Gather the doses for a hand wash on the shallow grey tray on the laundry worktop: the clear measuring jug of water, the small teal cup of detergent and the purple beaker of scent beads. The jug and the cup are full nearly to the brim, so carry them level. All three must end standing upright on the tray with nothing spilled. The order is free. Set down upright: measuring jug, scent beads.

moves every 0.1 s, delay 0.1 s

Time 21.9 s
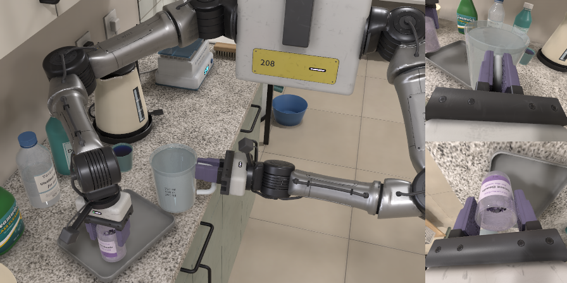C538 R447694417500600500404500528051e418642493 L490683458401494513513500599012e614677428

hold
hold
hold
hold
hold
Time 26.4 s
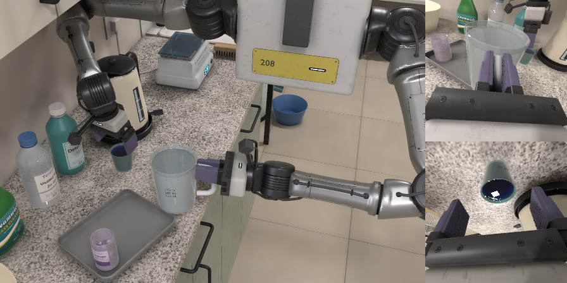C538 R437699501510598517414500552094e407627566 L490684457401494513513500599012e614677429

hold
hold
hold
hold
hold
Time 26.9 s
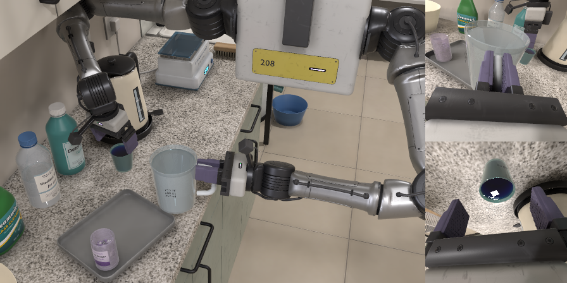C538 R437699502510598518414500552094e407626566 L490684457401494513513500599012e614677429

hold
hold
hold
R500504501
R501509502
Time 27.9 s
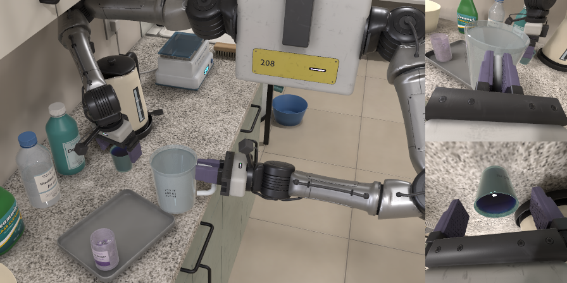C538 R438710504510598518414500552094e406628564 L490684457401494513513500599012e614677429

R501510502
R499505501
R499501500
hold
R500499499500500500461
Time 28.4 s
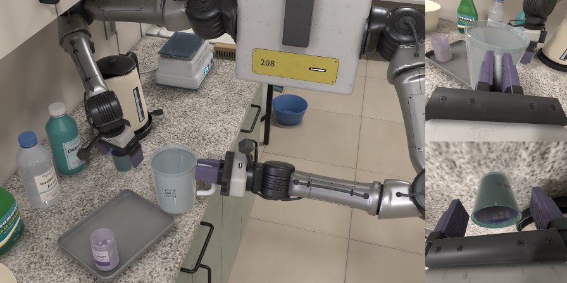C538 R439714505510598518414500552094e406630563 L490684457401494513513500599012e614677429

hold
hold
hold
hold
hold
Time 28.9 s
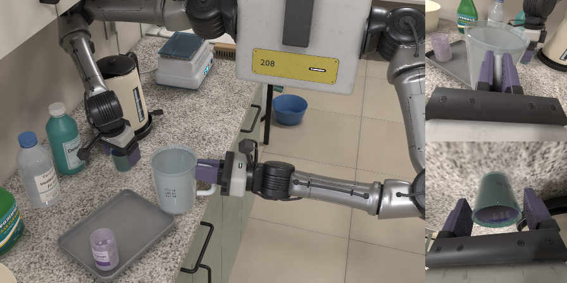C538 R439714505510598518414500552071e406630563 L490684457401494513513500599012e614677429

hold
hold
hold
hold
hold
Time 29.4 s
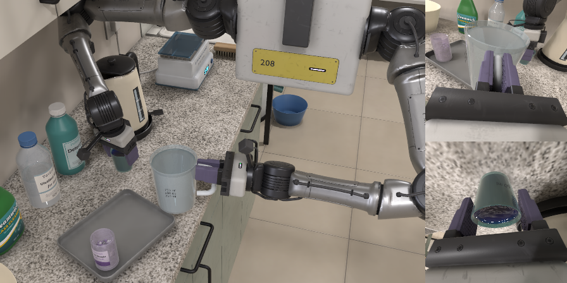C538 R439714505510598518414500552061e406630563 L490684457401494513513500599012e614677429

hold
hold
R499496500
R499490500
R500483500
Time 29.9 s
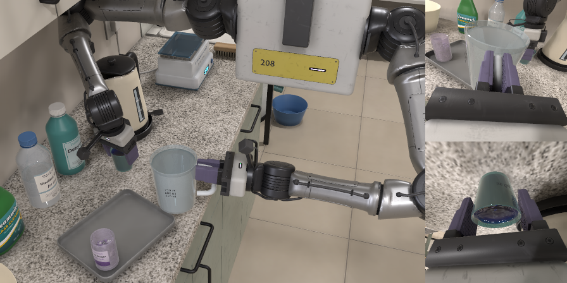C538 R439712505510598518414500552061e406629563 L491684457401494513513500599012e614677429

R500478500
R500481499
R499487499
hold
R499498500
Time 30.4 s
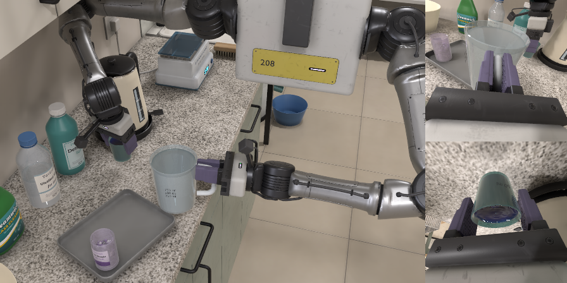C538 R439704505510598518414500552061e407626567 L490684457401494513513500599012e614677429

hold
hold
hold
hold
hold
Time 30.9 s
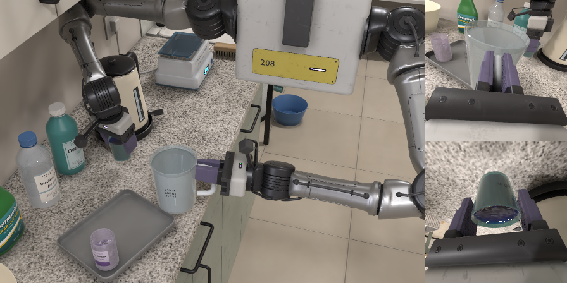C538 R439704505510598518414500552061e407626567 L490684457401494513513500599012e614677429

hold
hold
hold
hold
hold
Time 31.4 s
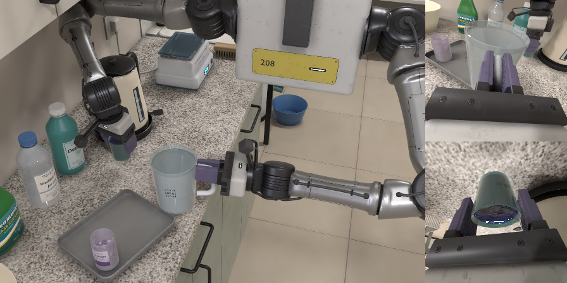C538 R439704505510598518414500552061e407626567 L490684457401494513513500599012e614677429

hold
hold
hold
hold
hold
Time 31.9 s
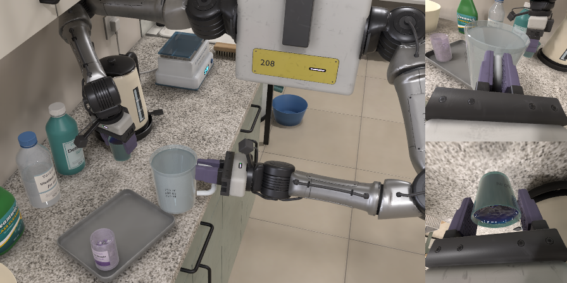C538 R439704505510598518414500552061e407626567 L490684457401494513513500599012e614677429

hold
hold
hold
hold
hold
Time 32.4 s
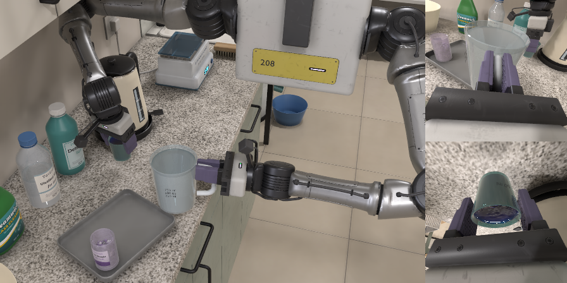C538 R439704505510598518414500552061e407626567 L490684457401494513513500599012e614677429

hold
hold
hold
hold
hold
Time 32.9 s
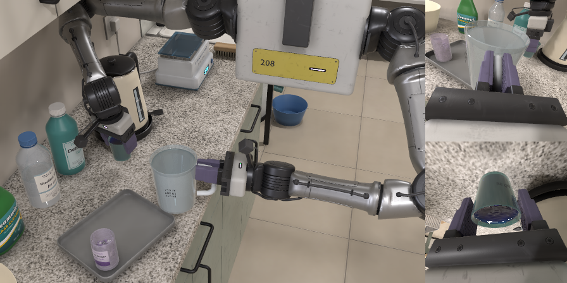C538 R439704505510598518414500552061e407626567 L490684457401494513513500599012e614677429

hold
hold
hold
hold
hold
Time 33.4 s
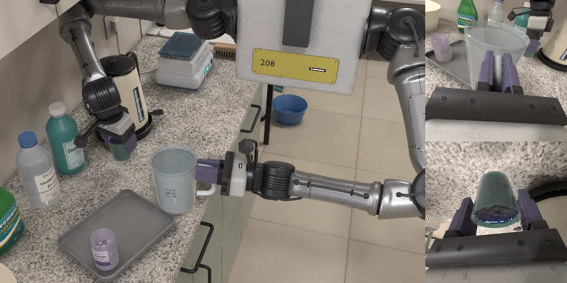C538 R439704505510598518414500552061e407626567 L490684457401494513513500599012e614677429

hold
hold
hold
hold
hold
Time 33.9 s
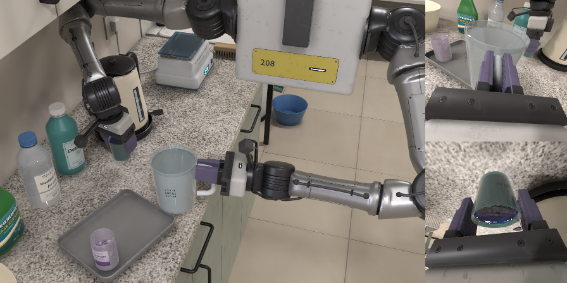C538 R439704505510598518414500552061e407626567 L490684457401494513513500599012e614677429

hold
hold
hold
hold
hold
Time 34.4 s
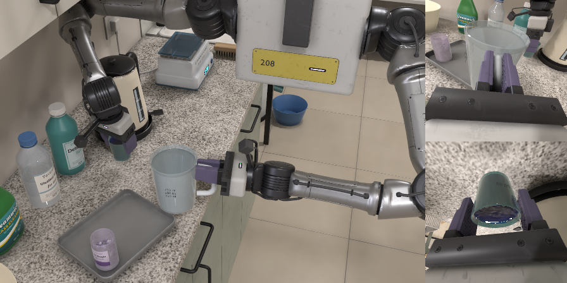C538 R439704505510598518414500552061e407626567 L490684457401494513513500599012e614677429

hold
hold
hold
hold
hold
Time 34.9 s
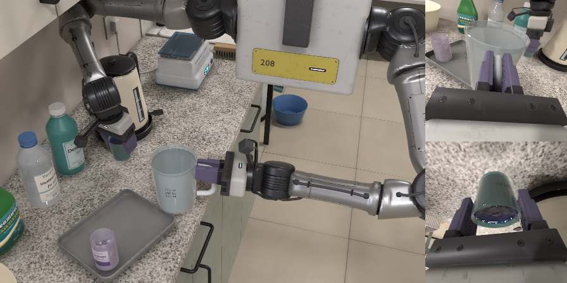C538 R439704505510598518414500552061e407626567 L490684457401494513513500599012e614677429

hold
hold
hold
hold
hold
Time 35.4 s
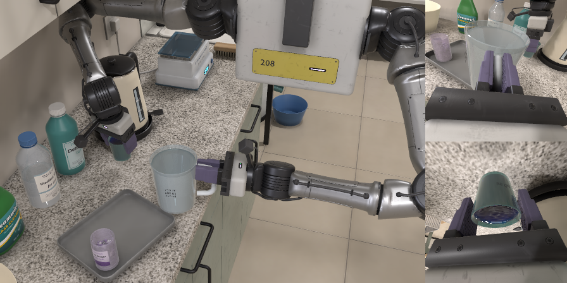C538 R439704505510598518414500552061e407626567 L490684457401494513513500599012e614677429

hold
R499499495500499500500
R497499488500496500500
R495499478500493500500
R493499468500490500500
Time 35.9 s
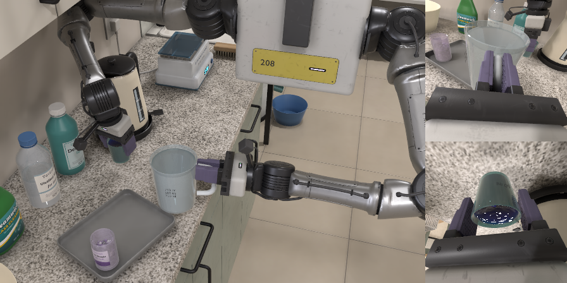C538 R438704502510598518412500548061e406627565 L490684458401494513513500599012e614677429

R491499459500486500500
R489499454500484500500e494516458
R489498451499484500500e496511455
R488498450499483500500
R489499451500483500500
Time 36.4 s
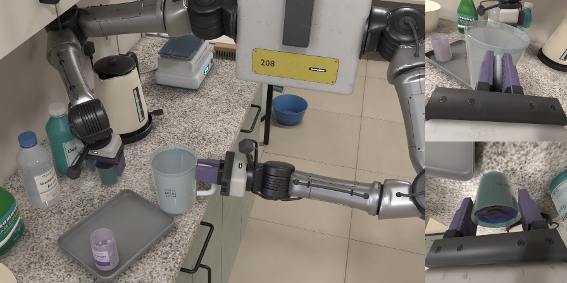C538 R433703478505598520403500522061e404636545 L490684457401494513513500599012e614677429

R489498450500483501500
R489498450499483501500
R489499451499484500500
R490502456500485500500
R491505463500486501500
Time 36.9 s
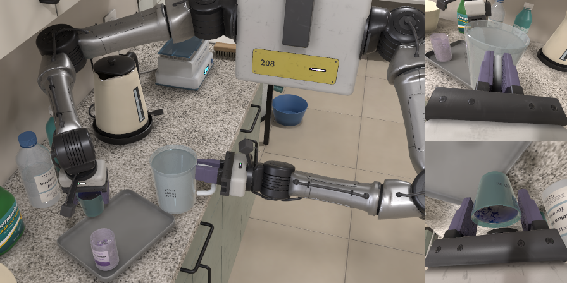C538 R428703451498598521400500491061e407641521 L490684457401494513513500599012e614677429

R493509473499490501500
R495512482499494500500
R497515490e504503490
R498516495500499500500
R499513497
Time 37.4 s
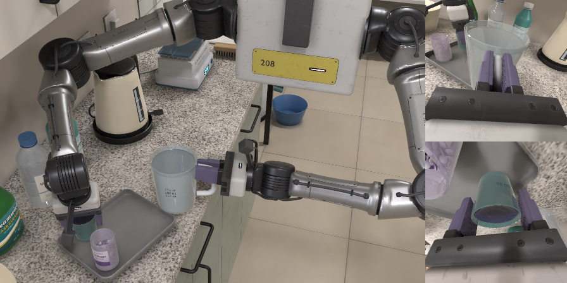C538 R426709440495598520403500477061e411644508 L490684457401494513513500599012e614677429

R499509499500500500517
R499504500
R499501500
hold
hold
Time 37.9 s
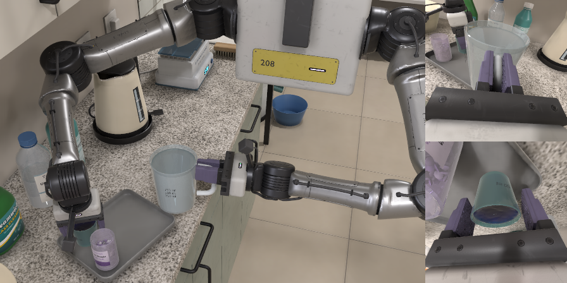C538 R426713439495598520403500477074e412646507 L490684457401494513513500599012e614677429

hold
hold
hold
hold
hold
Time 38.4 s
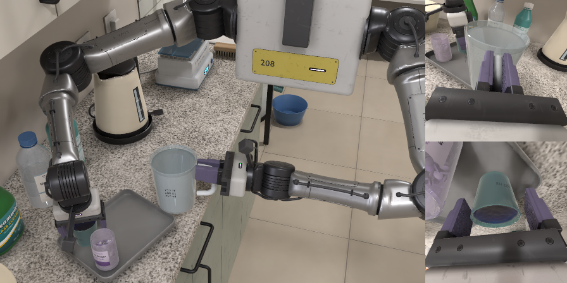C538 R426713439495598520403500477078e412646507 L490684457401494513513500599012e614677429

hold
hold
hold
hold
hold
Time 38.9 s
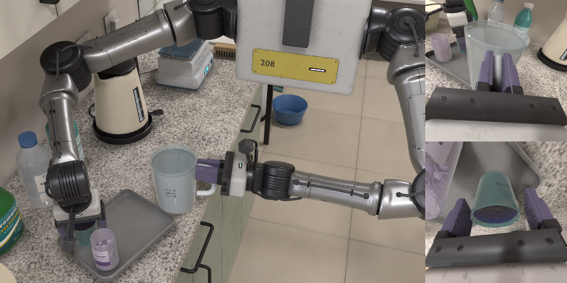C538 R426713439495598520403500477078e412646507 L490684457401494513513500599012e614677429

hold
hold
hold
R500493499 L496497499
R500484499 L492497497
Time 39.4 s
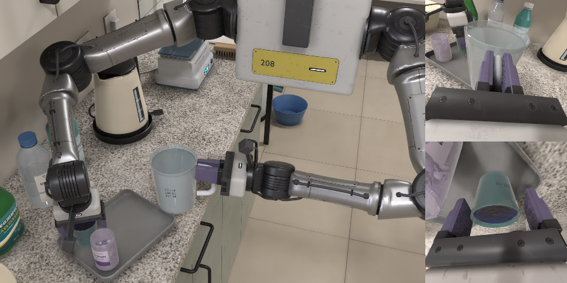C538 R426712439495598520403500477078e412646507 L490684457401494513513500599012e614677429

R499473499 L485498494
R498465499 L478498491
R493460493 L471498489
R488458486500500500516 L467499486
R484459481 L468502486
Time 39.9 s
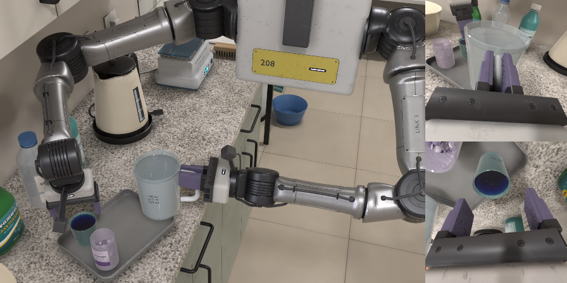C538 R424695437495598520403500477078e410641508 L479685452401494513513500599012e607681431

R483463479 L472506488
R487473484e504485487 L480511492
R492484490e503490492 L487514495
R496492495 L493513497
L497510500
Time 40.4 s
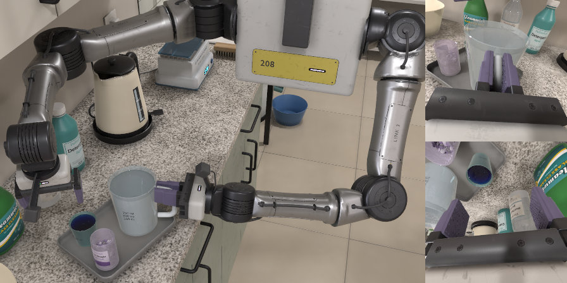C538 R417680429496598520403500477094e412634501 L468691446401494513513500599012e595699450

L499507501
L500505500500500500533
hold
R499500499 L500502500
hold
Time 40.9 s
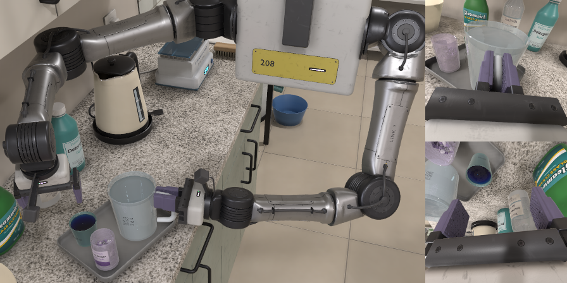C538 R417680429495598520403500477094e413633501 L467695446401494513513500599012e593703455

hold
hold
hold
hold
L500500500
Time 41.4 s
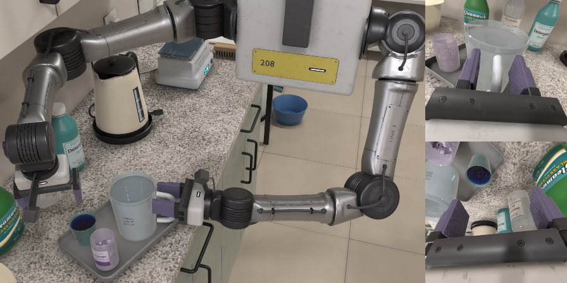C538 R417680429495598520403500477094e413633501 L467695446401494513513500599045e593703456

hold
hold
hold
hold
L500501500
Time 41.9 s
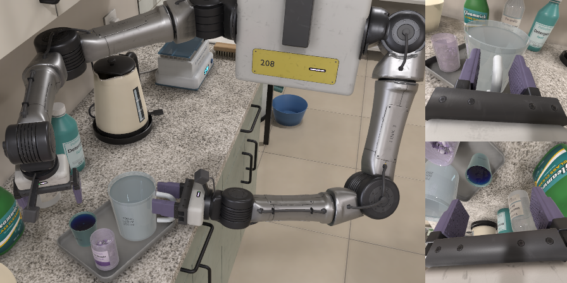C538 R417680429495598520403500477094e413633501 L467695446401494513513500599045e593703456

hold
L500501500
hold
hold
hold
